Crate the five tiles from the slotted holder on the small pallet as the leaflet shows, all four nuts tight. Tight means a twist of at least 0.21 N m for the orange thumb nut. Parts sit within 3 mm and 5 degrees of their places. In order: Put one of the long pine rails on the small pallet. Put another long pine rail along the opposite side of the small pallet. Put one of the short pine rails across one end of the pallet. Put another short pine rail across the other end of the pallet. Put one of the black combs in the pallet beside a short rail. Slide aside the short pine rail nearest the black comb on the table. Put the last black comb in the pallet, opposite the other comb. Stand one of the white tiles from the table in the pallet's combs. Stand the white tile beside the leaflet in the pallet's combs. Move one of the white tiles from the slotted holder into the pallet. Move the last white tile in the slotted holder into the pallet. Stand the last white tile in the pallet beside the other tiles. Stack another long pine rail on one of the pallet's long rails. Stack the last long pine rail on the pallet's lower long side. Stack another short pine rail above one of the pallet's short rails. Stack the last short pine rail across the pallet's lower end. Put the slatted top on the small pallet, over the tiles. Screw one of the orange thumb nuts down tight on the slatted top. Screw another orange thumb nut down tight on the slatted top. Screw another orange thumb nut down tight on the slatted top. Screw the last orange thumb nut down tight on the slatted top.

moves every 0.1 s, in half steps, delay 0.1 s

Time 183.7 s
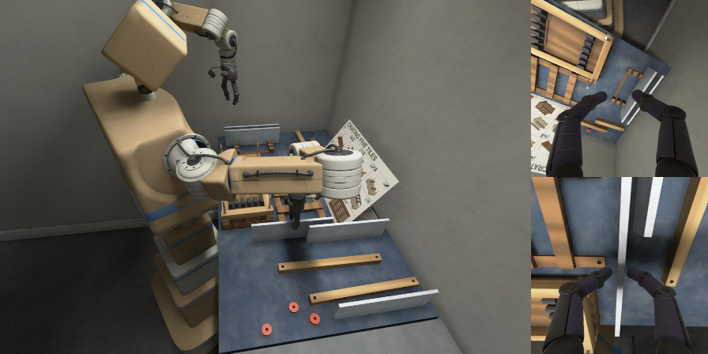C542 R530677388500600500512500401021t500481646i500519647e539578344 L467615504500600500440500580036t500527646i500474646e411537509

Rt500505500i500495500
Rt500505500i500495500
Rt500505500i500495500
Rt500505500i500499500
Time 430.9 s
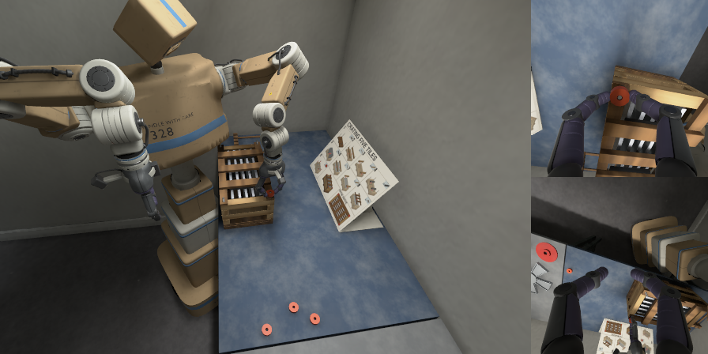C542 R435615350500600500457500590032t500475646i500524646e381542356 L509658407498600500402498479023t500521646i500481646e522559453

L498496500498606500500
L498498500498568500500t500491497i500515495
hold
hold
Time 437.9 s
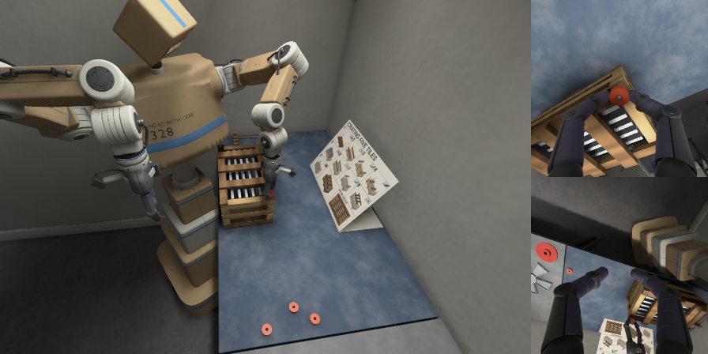C542 R435615350500600500457500590032t500475646i500524646e381542356 L509658407500600500449500414024t500520646i500480647e522559452

L498496502500618500500
L498496502498614500500e502504500
L498496502498616500500e504506499
L498498502500616502500
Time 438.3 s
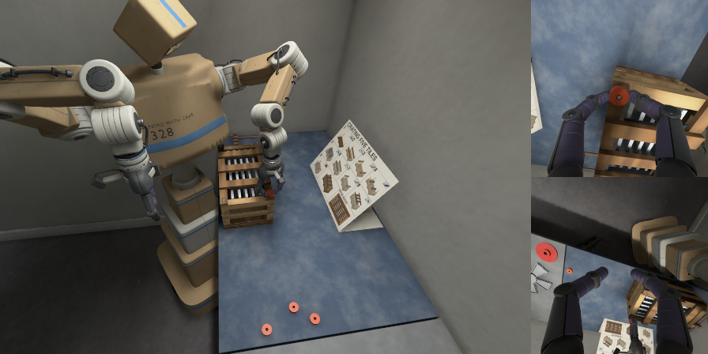C542 R435615350500600500457500590032t500475646i500524646e381542356 L509658407500600500402500478024t500520646i500480647e522559453

L498496502500608500500t500496499i500507498
L498496502500572500500
Li500506498
Lt500497499
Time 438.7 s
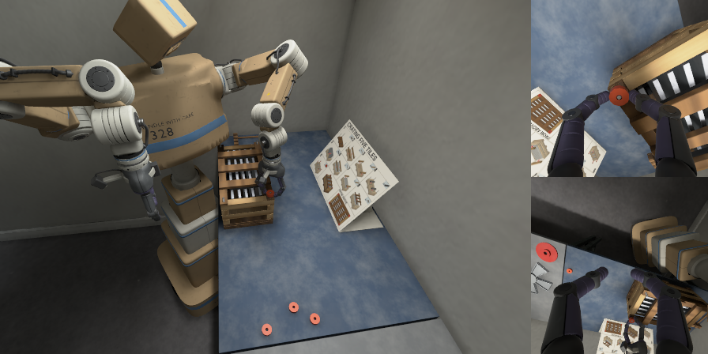C542 R435615350500600500457500590032t500475646i500524646e381542356 L509658407500600500408500539024t500520646i500480647e521557452

Li500505498
Lt500498500i500504499
Lt500499500i500501500
Lt500501500i500499500
Lt500503500i500497500
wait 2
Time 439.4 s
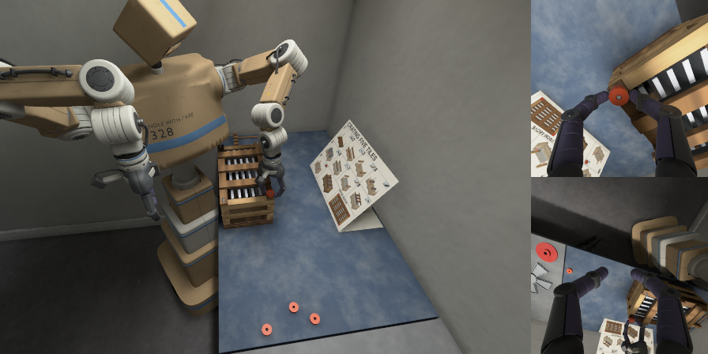C542 R435615350500600500457500590032t500475646i500524646e381542356 L509658407500600500408500539029t500523646i500477647e521557452

L500496502500492500500t500504500i500497500
L500494502498452500500
L498490502498406500500
L498492502500382500500
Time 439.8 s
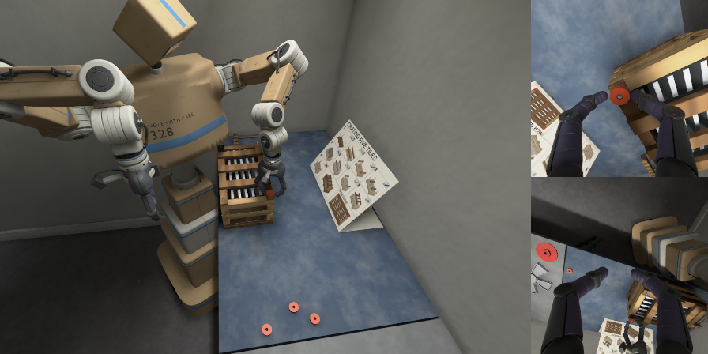C542 R435615350500600500457500590032t500475646i500524646e381542356 L509658407500600500400500507036t500526646i500474647e522559453

L498494502500376500500
L498498502500374500500
L498498502500378500500e506518497
L498498502500376500500
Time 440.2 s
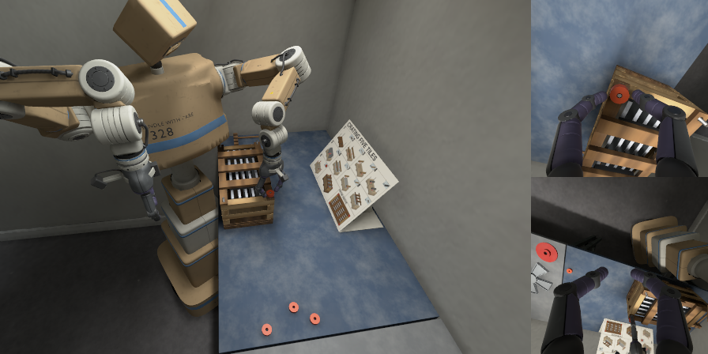C542 R435615350500600500457500590032t500475646i500524646e381542356 L509657407500600500430499429036t500527646i500474647e525563454

L498496502500374500500
L498496502500376500500
L498498502502376500500
L498498502502374500500e499508494
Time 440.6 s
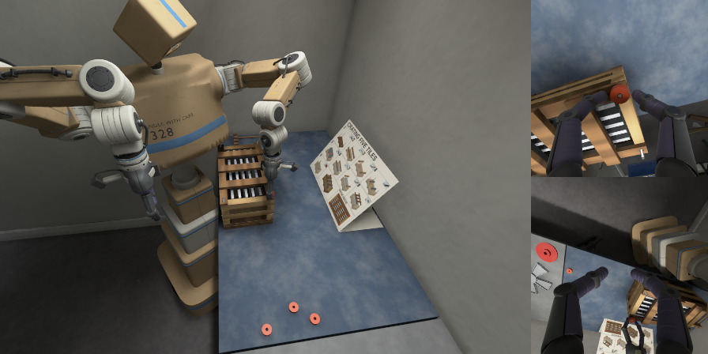C542 R435615350500600500457500590032t500475646i500524646e381542356 L509657407500600500512500401036t500527646i500474647e527567454

L498498502500376500500e495500493
L498498502500374498500e495498495
L498498502500376500500e497504494
L498498502500376500500e497504494
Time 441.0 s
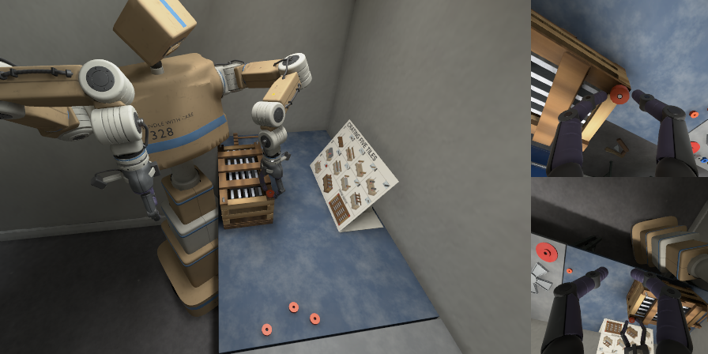C542 R435615350500600500457500590032t500475646i500524646e381542356 L509657407500600500584500446036t500527646i500474647e526567454

L498498502500376500500e497500496
L498498502500376500500
L498496502500378500500e497500496
L498498502500374500500
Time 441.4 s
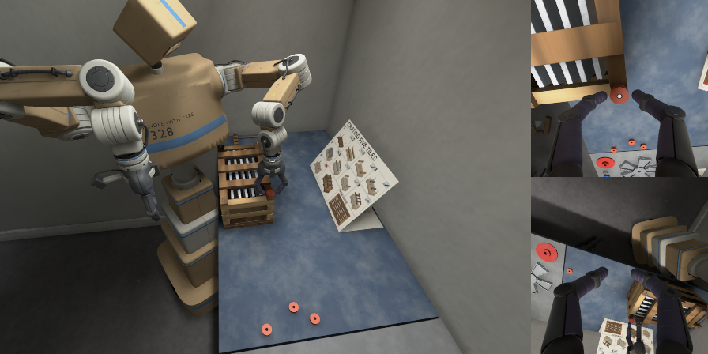C542 R435615350500600500457500590032t500475646i500524646e381542356 L509657407500600500595500530036t500527646i500474647e526567454

L498496502500376500500e495496497
L498498502500376500500
L498496502500376500500e498498498
L498498502500376500500e500500500
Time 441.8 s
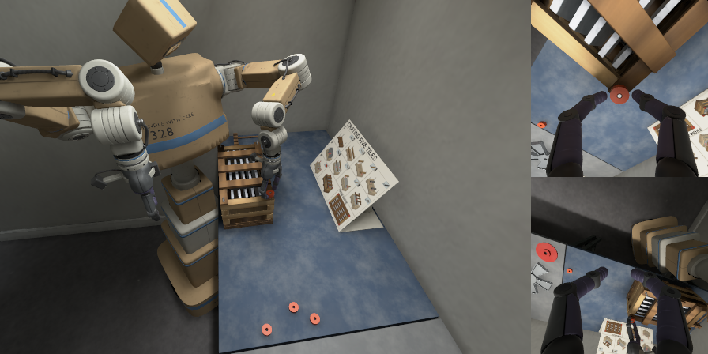C542 R435615350500600500457500590032t500475646i500524646e381542356 L509657407500600501538499592036t500527646i500474647e526567454

L498498502500374500500
L498502502500376500500e502506500
L500504502500384500500
L498502502500426500500
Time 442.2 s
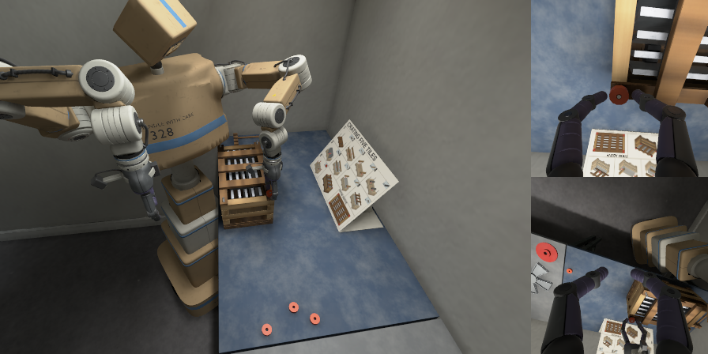C542 R435615350500600500457500590032t500475646i500524646e381542356 L509658407499600500455499589036t500527646i500474647e527568454

L498502502
L498500502
hold
hold
hold
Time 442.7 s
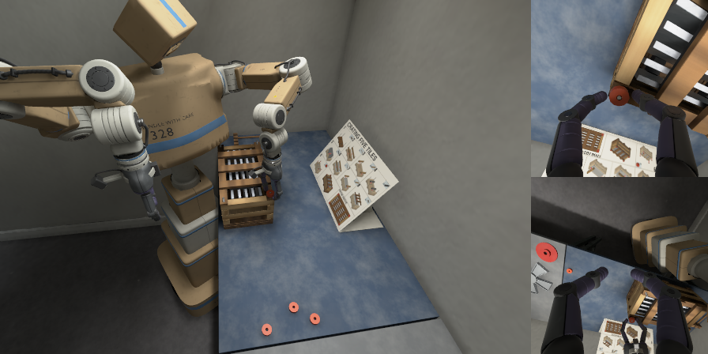C542 R435615350500600500457500590032t500475646i500524646e381542356 L509658407499600501443499582036t500527646i500474647e527569454

hold
Lt500494500i500506500
hold
Lt500495500i500506500
Lt500493498i500510497
L499498504498524498500t500490496i500516494e496492499
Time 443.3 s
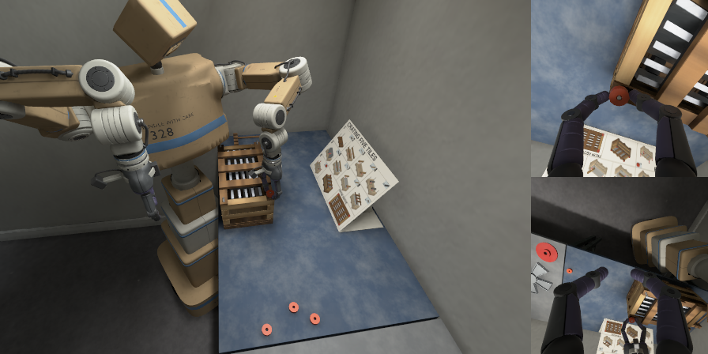C542 R435615350500600500457500590032t500475646i500524646e381542356 L509658407499600501443499582026t500521646i500478647e527569454

L499498504498568500500t500492497i500513495
L499496504500602500500t500494498i500510497
L498496502500614500500e489482496
L498496502498616500500
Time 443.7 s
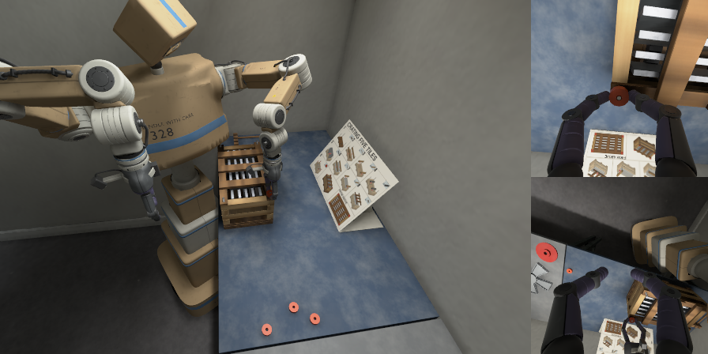C542 R435615350500600500457500590032t500475646i500524646e381542356 L509659407500600500489500599024t500520646i500480647e526566454

L498496502498616500500
L498496502500616500500e487480494
L498496502500616500500
L498496502500616500500t500495499
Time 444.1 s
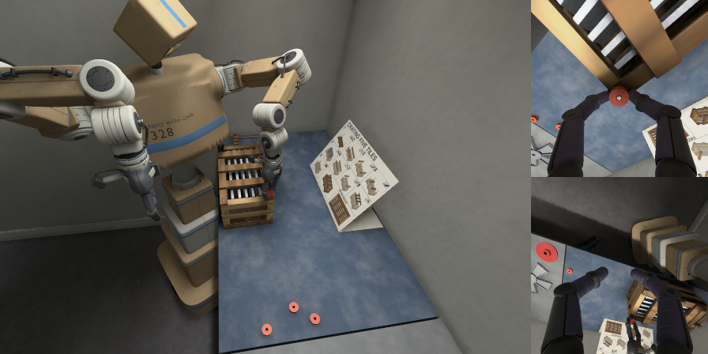C542 R435615350500600500457500590032t500475646i500524646e381542356 L509659407499600500566500576024t500520646i500480647e524562453

L498496502498614500500i500509497
L498496502498616500500
L498496502500614500500t500496498i500507497e493496495
L498496502500616500500i500506498e497504494
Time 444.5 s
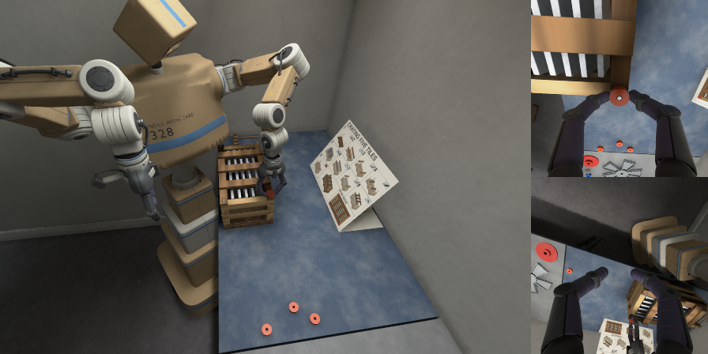C542 R435615350500600500457500590032t500475646i500524646e381542356 L509658407499600500600501504024t500521646i500480647e522559453

L498496502500616500500t500497499i500505499
L498496502498616500500t500494498i500507498e497502496
L498496502498618500500t500491497i500512496
L498498502500616500500e499504496
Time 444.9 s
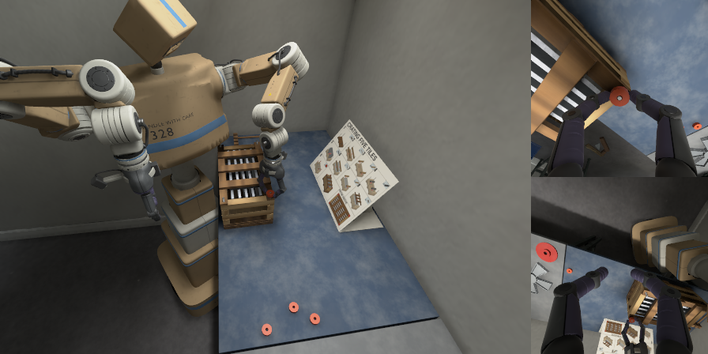C542 R435615350500600500457500590032t500475646i500524646e381542356 L509658407499600501572501430024t500521646i500480647e522559453

L498496502500616500500
L498496502500614500500t500492498i500510497e500502498
L498496502498616500500t500493498
L498496502498614500500i500509497e502506498
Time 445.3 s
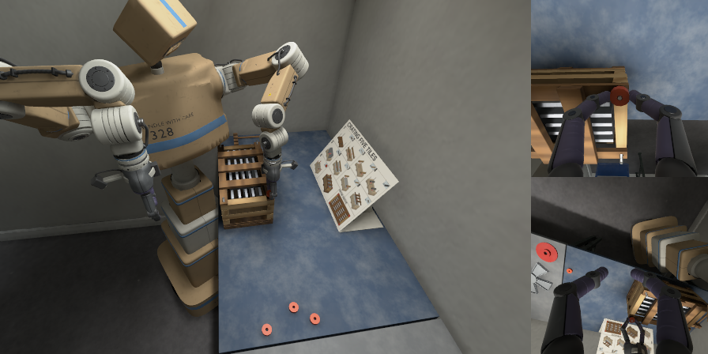C542 R435615350500600500457500590032t500475646i500524646e381542356 L509658407499600501497501400023t500521646i500481646e522559453

L496496503500614500500t500494498i500508497
L498498502500616500500i500507498e502506498
L499496504500616500500
L499496504498616502500t500495499i500507498e504506501
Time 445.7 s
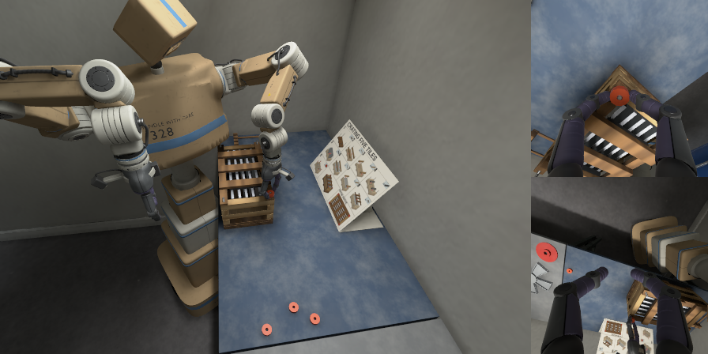C542 R435615350500600500457500590032t500475646i500524646e381542356 L509659407500600501426500433024t500521646i500481647e521559452

L499496504498616500500i500506498
L499498504498614500500
L498496502500614500500t500496498i500505498
L498496502500592500500t500497499i500504499
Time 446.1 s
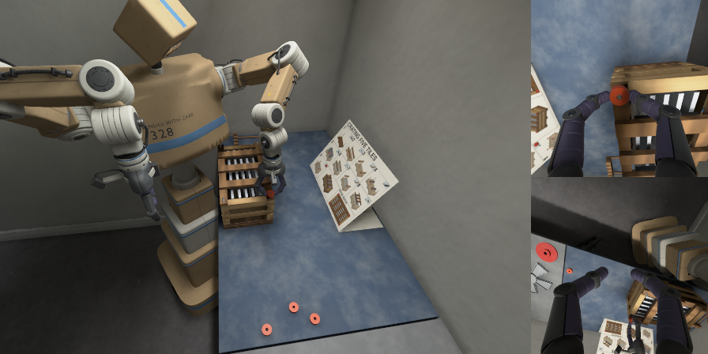C542 R435615350500600500457500590032t500475646i500524646e381542356 L509658407500600500400500508024t500520646i500480647e520557452

L498496502500548500500
L500496502500514500500t500496499i500508498
Lt500495498i500509497
L498498502
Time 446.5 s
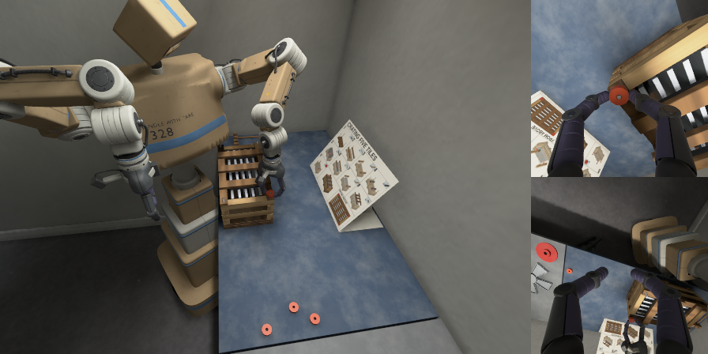C542 R435615350500600500457500590032t500475646i500524646e381542356 L509658407500600500408500539024t500520646i500480647e520556452

Lt500497499i500504499
Lt500500501i500499500
Lt500502500i500497500
Lt500503500i500497500
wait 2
L498496502500474500500t500503500i500497500
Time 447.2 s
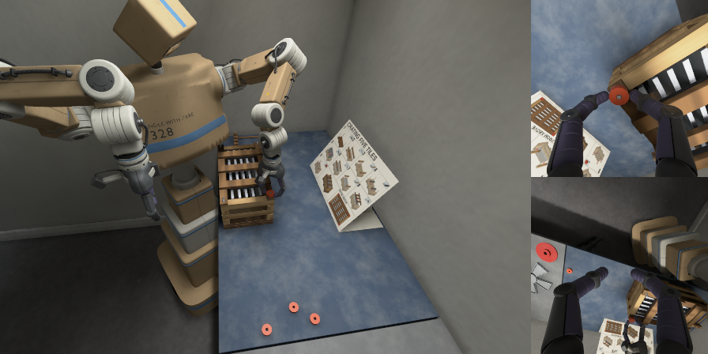C542 R435615350500600500457500590032t500475646i500524646e381542356 L509658407500600500408500539030t500523646i500477647e520556452

L498492502498426500500t500503500
L501492504498390500500
L501494504500378500500
L498498502500376500500
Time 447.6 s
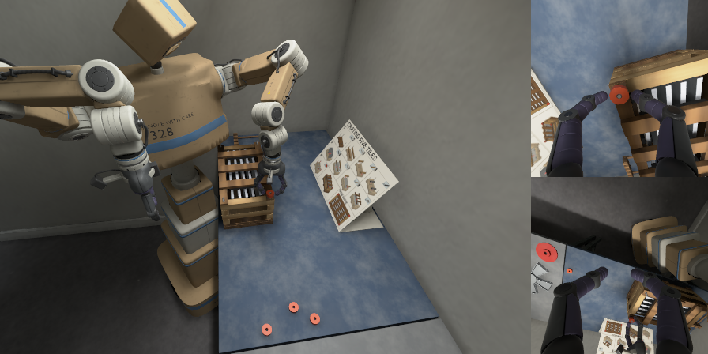C542 R435615350500600500457500590032t500475646i500524646e381542356 L509658407499600500401499486036t500526646i500474647e523559454

L498498500500374500500
L498498502500376500500
L498498502502374500500
L498498502502374500500
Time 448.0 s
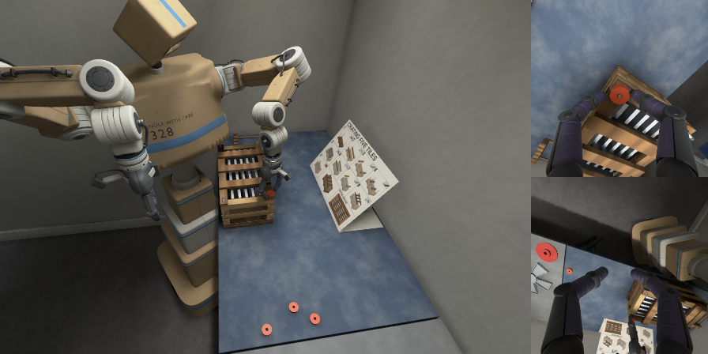C542 R435615350500600500457500590032t500475646i500524646e381542356 L509658407500600499447499415036t500526646i500474647e525564454

L498498502500374500500e503518495
L498498502500376498500
L498496502500378500500e501512496
L498496502500374500500e499504496
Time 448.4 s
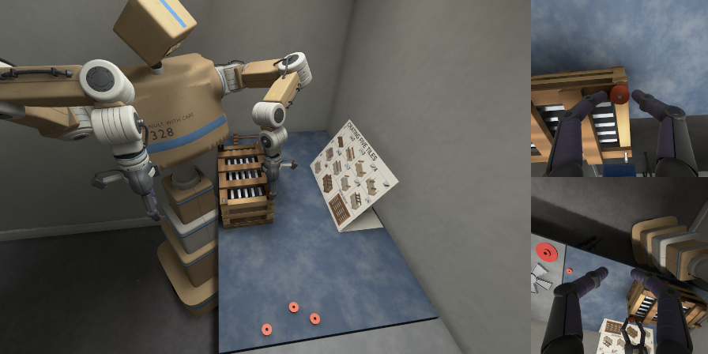C542 R435615350500600500457500590032t500475646i500524646e381542356 L509658407500600500532500405036t500526646i500474647e527567454

L498498502500374500500e497500496
L498498502500374500500e495500495
L498498502500378500500
L498498502500376500500e497500496
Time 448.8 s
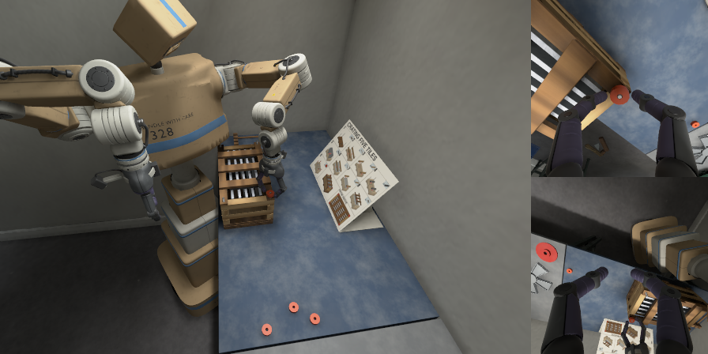C542 R435615350500600500457500590032t500475646i500524646e381542356 L509658407500600500594500465036t500526646i500474647e527567454

L499498504500374500500
L498496502500376500500e495496497
L498498502500374500500
L498496502500376500500e497500496
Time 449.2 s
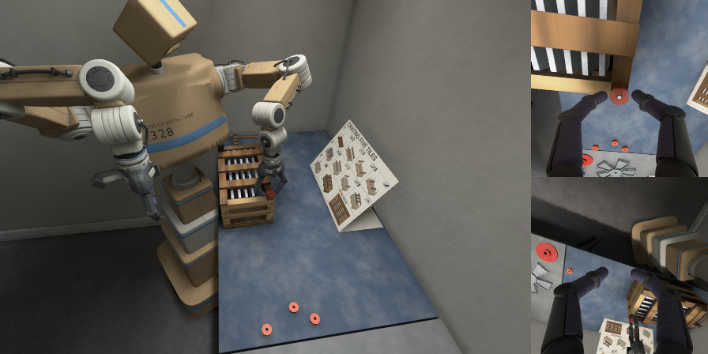C542 R435615350500600500457500590032t500475646i500524646e381542356 L509658407500600500586500551036t500526646i500474647e526567454

L498498502500376500500e500500498
L498498502500374500500e500502498
L498498502500376500500e500502500
L498500502500376500500
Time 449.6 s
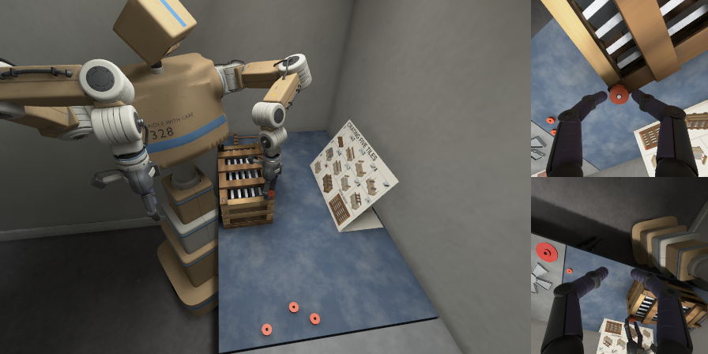C542 R435615350500600500457500590032t500475646i500524646e381542356 L509658407500600501516499599036t500526646i500474647e526567454

L498502502500376500500e506516499
L499504504498402500500
L500502502498446500500
L498502502500484500500
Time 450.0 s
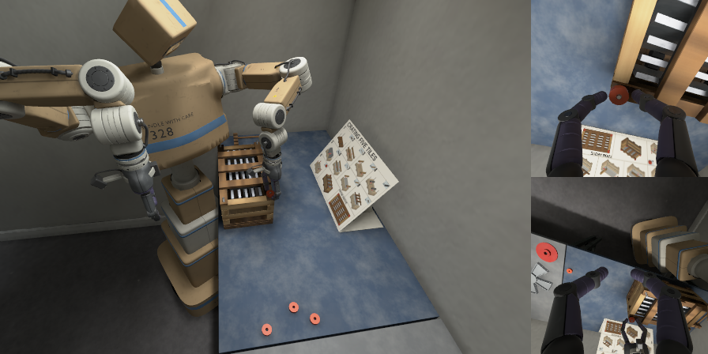C542 R435615350500600500457500590032t500475646i500524646e381542356 L509658407500600500444500583036t500526646i500474647e528570454

hold
hold
hold
hold
hold
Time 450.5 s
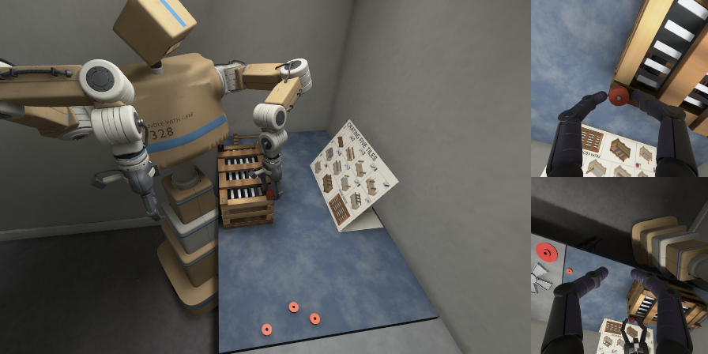C542 R435615350500600500457500590032t500475646i500524646e381542356 L509659407500600500442500582036t500526646i500474647e528570454

Lt500495500i500506500
hold
Lt500495500i500506500
Lt500497499i500506498
Lt500493497i500512495
hold
